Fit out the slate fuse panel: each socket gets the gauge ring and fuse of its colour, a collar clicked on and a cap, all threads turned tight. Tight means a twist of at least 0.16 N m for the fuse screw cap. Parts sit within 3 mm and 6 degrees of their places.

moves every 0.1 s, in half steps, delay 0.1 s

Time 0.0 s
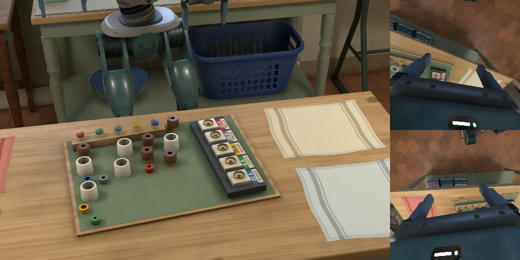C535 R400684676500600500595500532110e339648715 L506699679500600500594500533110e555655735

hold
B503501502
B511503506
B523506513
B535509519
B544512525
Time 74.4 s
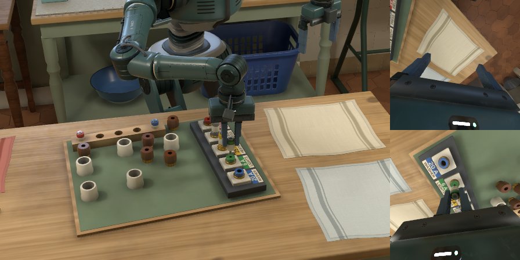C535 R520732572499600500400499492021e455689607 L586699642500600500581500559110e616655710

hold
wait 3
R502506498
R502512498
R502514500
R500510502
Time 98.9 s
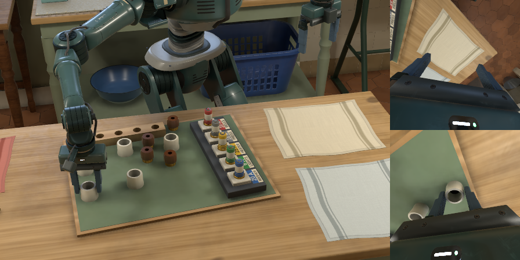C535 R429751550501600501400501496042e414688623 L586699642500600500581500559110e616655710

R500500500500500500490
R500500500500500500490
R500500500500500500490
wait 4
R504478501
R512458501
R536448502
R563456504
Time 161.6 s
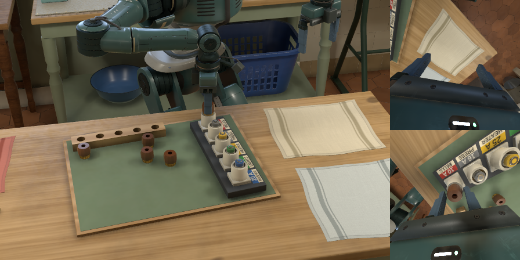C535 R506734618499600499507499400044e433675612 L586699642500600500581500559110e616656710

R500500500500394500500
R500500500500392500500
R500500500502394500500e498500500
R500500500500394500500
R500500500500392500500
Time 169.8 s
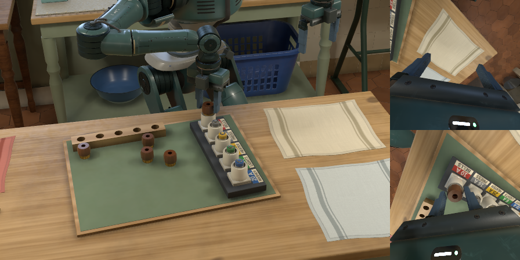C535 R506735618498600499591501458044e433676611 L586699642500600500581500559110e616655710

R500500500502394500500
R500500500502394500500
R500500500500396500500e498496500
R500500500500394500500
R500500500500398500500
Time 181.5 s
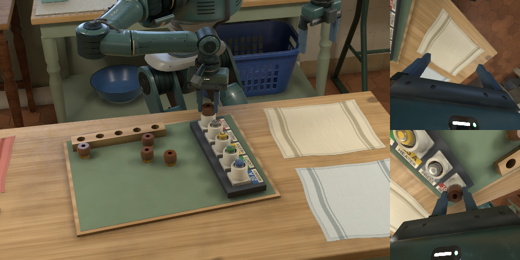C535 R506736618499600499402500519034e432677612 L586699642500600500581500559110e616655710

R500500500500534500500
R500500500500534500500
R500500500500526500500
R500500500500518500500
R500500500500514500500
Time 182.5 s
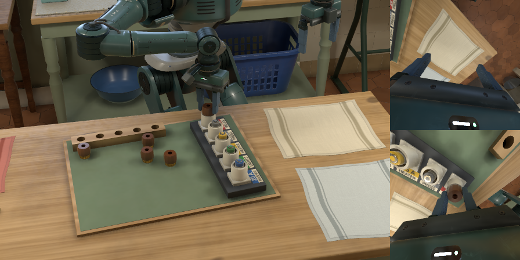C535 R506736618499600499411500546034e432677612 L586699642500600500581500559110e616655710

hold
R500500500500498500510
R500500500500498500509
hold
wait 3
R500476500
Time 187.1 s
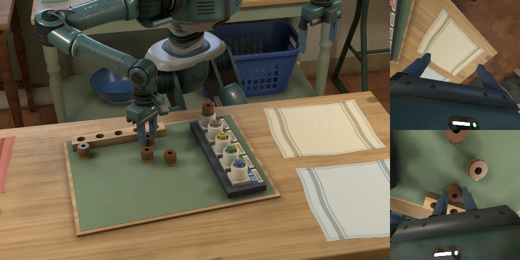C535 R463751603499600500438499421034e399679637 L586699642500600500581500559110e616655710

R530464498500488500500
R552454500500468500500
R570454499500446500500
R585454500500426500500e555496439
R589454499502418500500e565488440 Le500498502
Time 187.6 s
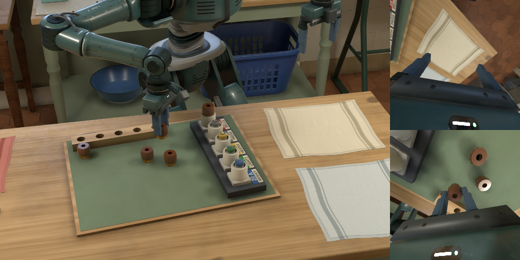C535 R478740603499600500471499404034e408679627 L586699642500600500581500559110e616655710

R587456499502414500500e568486443
R585456500500414500500e570486449
R587454499500416498500
R585456500500420498500
R576464499500432500500
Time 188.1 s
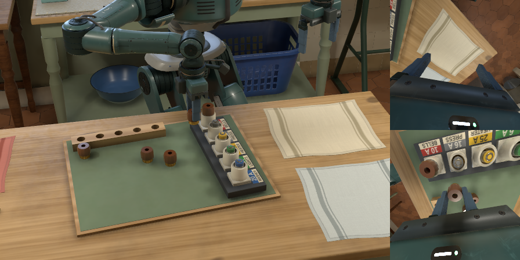C535 R498729603499600500539500408034e423676616 L586699642500600500581500559110e616655710

R566476500500446500500
R546498500500470500500
R526516499
R510516499500498498500
hold
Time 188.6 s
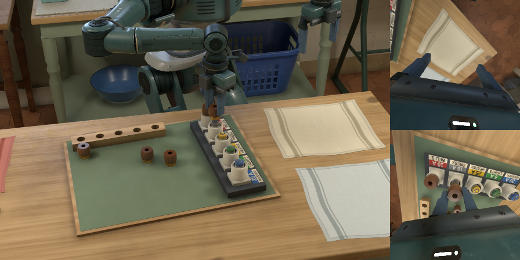C535 R511727603498600499566501425034e437675610 L586699642500600500581500559110e616655710

hold
hold
R500500500
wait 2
R500508500
R500514500
R500516500
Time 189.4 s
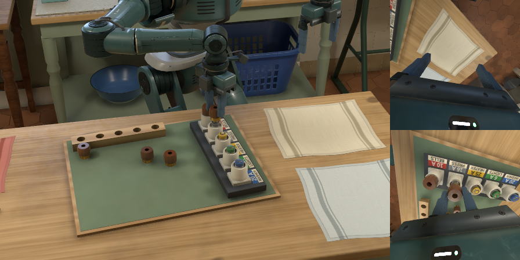C535 R511728603499600499566500425034e437675610 L586699642500600500581500559110e616655710

R500512502
hold
R500502500
hold
hold
R500506500
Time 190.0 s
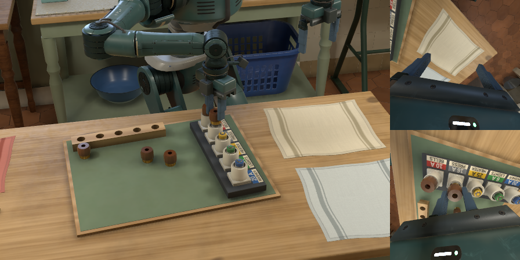C535 R511731603499600499566500425034e437676610 L586699642500600500581500559110e616655710

R500512500
R500514500
R500512500
R500508500
hold
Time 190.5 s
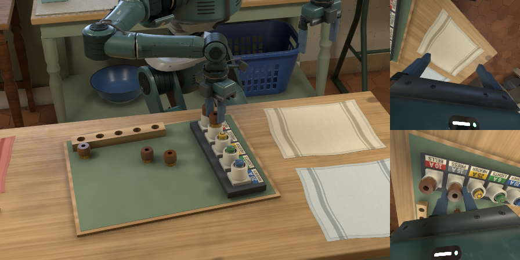C535 R511733603499600499566500425034e437677610 L586699642500600500581500559110e616655710

hold
R500502500500518500500
R500504500500540500500e502496500
R500504500500568500500
R502504500500592500500
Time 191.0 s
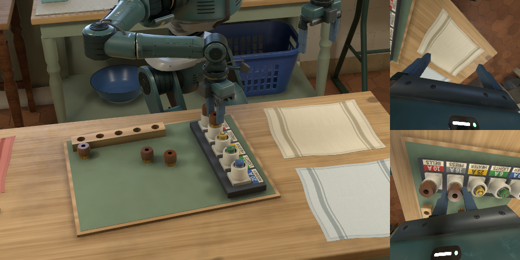C535 R511733603499600499544500410034e437676610 L586698642500600500581500559110e616654710

R502504500500604500500
R502504500500606500500e500496500 Le498500500
R502504500500606500500
R502504500498606500500
R502504498498608500500
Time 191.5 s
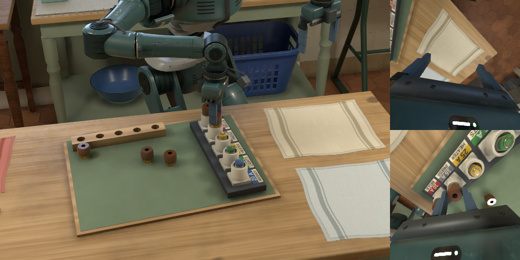C535 R511733603499600500461499408034e437676610 L586699642500600500581500559110e616654710

R502504498498606500500
R502504498498606500500e504498500
R502504498498608500500
R500504498498606500500
R500504498498606502500
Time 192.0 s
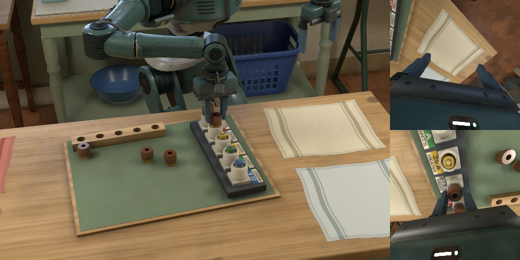C535 R511733603499600500401499488034e437677610 L586699642500600500581500559110e616654710

R500504498498606502500e500494500
R500504498498608502500
R500504498500606502500
R500504498500604502500
R500504498500586502500
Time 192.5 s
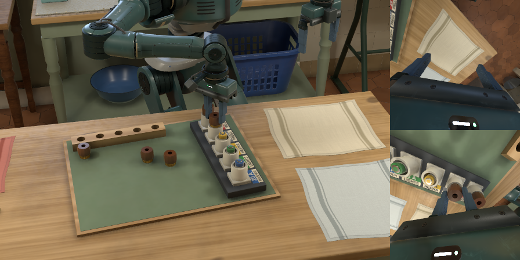C535 R511734603500600500426500568034e437676610 L586699642500600500581500559110e616654710

R500504498500564502500
R500504498500536502500
hold
hold
hold
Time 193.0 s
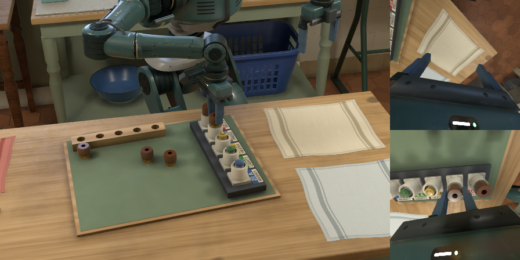C535 R511734603500600499458501591034e437677610 L586699642500600500581500559110e616654710

R500500500500500500500
hold
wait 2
R500502498500492502510
R500504498500476502500
R500504498500444502500
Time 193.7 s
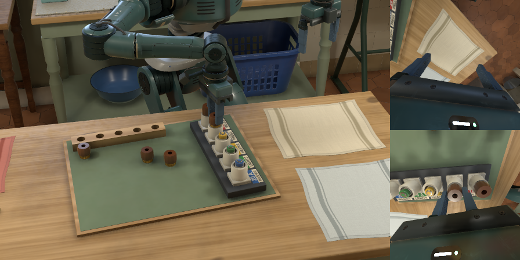C535 R511734603499600499454501589038e437677610 L586699642500600500581500559110e616654710

R500500500500414500500
R500500500500396500500
R498500500500394500500
R500500500500394500500e500498500
R500500500500394500500
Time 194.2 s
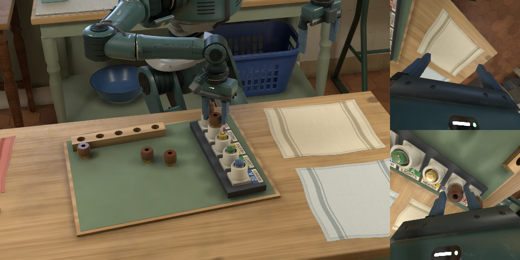C535 R511734602499600499407499537044e437678610 L586699642500600500581500559110e616654710

R500500500500392500500
R500500500500392500500
R500500500500394500500e502496500 Le498500500
R500500500500396502500
R500498500500394500500
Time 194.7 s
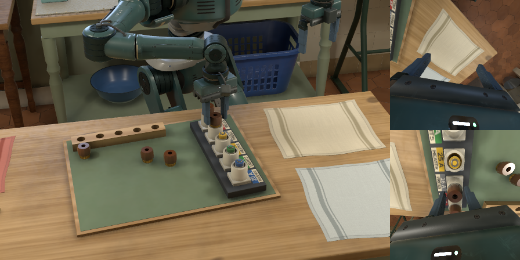C535 R511734602499600499423498437044e437677610 L586699642500600500581500559110e616654710

R500500500502394500500
R500502500502396500500
R500500500500392500500e502498500
R500500500500392500500
R500500500500396500500
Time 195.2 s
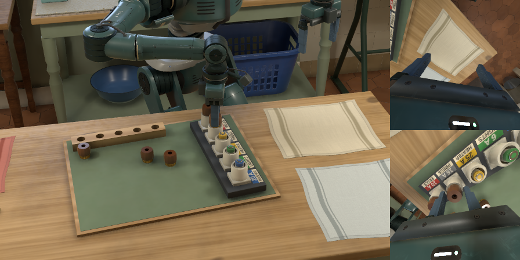C535 R511734602499600499499499400044e437677610 L586699642500600500581500559110e616654710

R500500500500394500500
R500500500500394500500e500496500 Le498500500
R500500500502392500500
R500500500502394500500
R500500500500394500500
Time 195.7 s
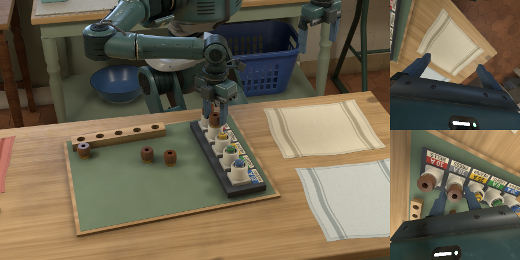C535 R511734602499600499587501450044e437677610 L586699642500600500581500559110e616654710

R500500500500394500500
R500500500500392500500e500498500
R500500500500394500500
R500500500500394500500
R500500500500398500500
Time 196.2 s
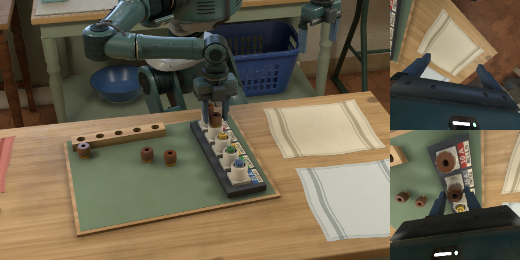C535 R511734602499600499594501534044e437677610 L586699642500600500581500559110e616653710

R500500500500418500500
R500500500500444502500e502494500 Le500502500
R500500500500470502500
R500500500500490500500
hold
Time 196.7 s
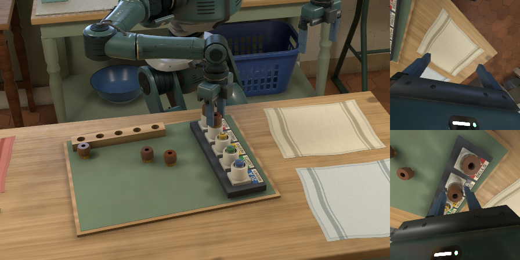C535 R511734602499600499555502584044e437677610 L586699642500600500581500559110e616654710

hold
R500500500500500500460
R500500500500500500460
R500500500500500500460
R500500498500500500465
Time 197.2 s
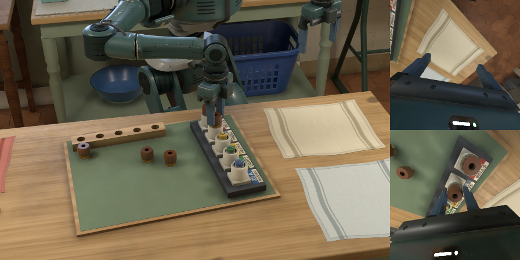C535 R511734603499600499554501584035e437677610 L586699642500600500581500559110e616654710

hold
hold
R500500498500510500500
R500500498500528500500
R500500498500554500500
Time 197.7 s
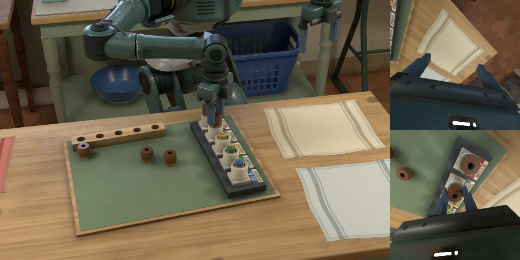C535 R511734603499600499558501581034e437677610 L586699642500600500581500559110e616654710

R500500498500586500500
R500500498500606500500
R500500498500612500500e500494502
R500500500498614500500
R500500500498614500500
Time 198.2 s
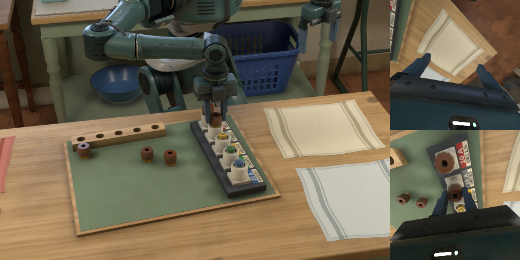C535 R511734603499600499599501512034e437677610 L586699642500600500581500559110e616654710

R500500500500614500500
R500500500500612500500
R500500500498614500500
R500500500498614500500e502494500
R500500500500614500500
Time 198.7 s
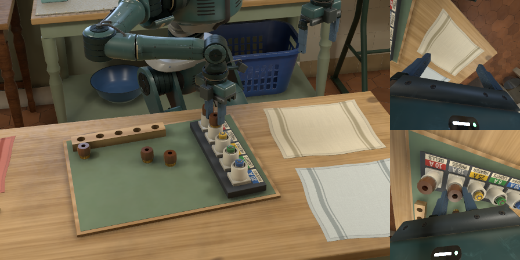C535 R511734603499600499553500415034e437677610 L586699642500600500581500559110e616654710

R500500498500612500500
R500500498498614500500
R500500498498612500500
R502500498500612500500e502498500
R502500498498614500500
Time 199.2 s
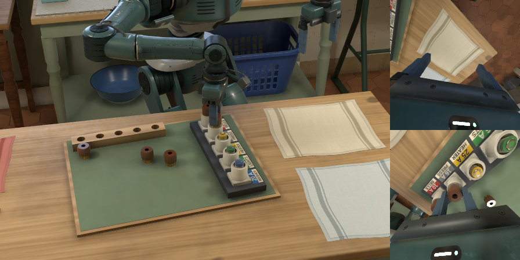C535 R511734603499600500455499411034e437678610 L586699642500600500581500559110e616653710

R500500498498612500500
R500500498498614500500
R500500498498612502500e502494500 Le498500500
R500500498498614502500
R500500498498614502500
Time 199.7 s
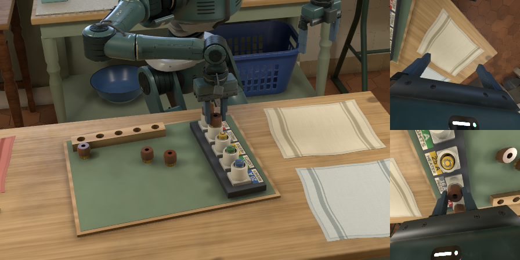C535 R511734603499600500402499482034e437678610 L586699642500600500581500559110e616653710

R500500498498612502500
R500500498498612502500
R500500498498614502500e502494500
R500500498500600502500 Le502508498
R500500498500578502500
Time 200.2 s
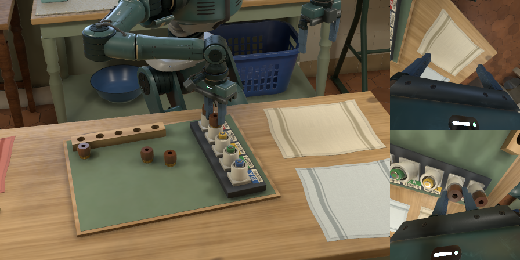C535 R511735603499600499433500574034e437677610 L586699642500600500581500559110e616653710

R500500498500550502500
R500500498500522502500
hold
hold
R500500498500490502510
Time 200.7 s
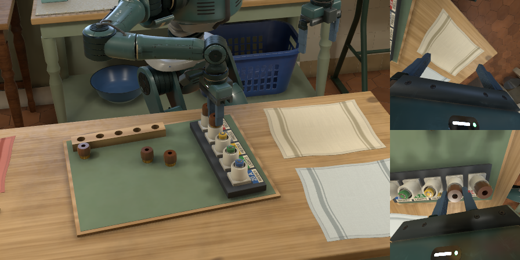C535 R511735603499600499458500591034e437677610 L586699642500600500581500559110e616654710

R500500498500476502500
R500500500500444502500
R498500502500412500500
R498500502502396500500
R500500500502394500500e500498500
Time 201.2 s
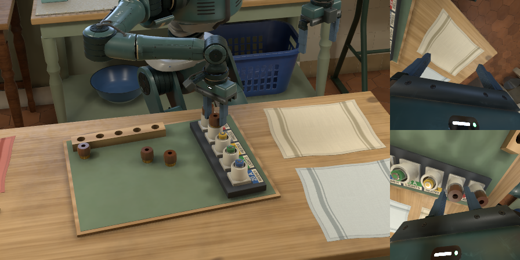C535 R511735603499600499421500562044e437678610 L586699642500600500581500559110e616654710

R502500498500394500500
R500500500500394500500
R500502500500394500500
R500500500500392500500e500496500 Le500502500
R500500500500394500500
